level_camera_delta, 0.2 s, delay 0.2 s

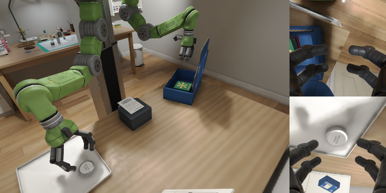R -252 484 322, 30 94 -16, 49 0 87, 66, tips 18 -41 142, 18 41 143, -18 41 142, -18 -41 143. L 244 431 974, 1 100 0, 49 0 87, 33, tips 19 24 130, 18 -24 130, -18 -24 130, -18 24 130. Base. Camera 554, -3 59 81, 100 6 0

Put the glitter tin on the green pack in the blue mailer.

R525545486500501500503t500499502i500501502m500501502r500499502 L500500499500500500501t500500500i500500500m500500500r500500500
